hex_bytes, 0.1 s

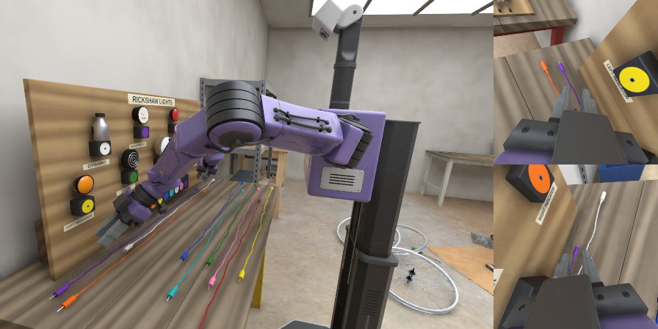R -208 344 1178, -36 71 61, 93 22 29, 26. L -344 335 550, -63 70 -33, -63 -21 75, 24. Base. Camera 435, 1 22 97, 100 -6 0

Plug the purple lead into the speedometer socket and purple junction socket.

81B7D88697B785C7A0B908747CD8E58A78627D1BD8800800800
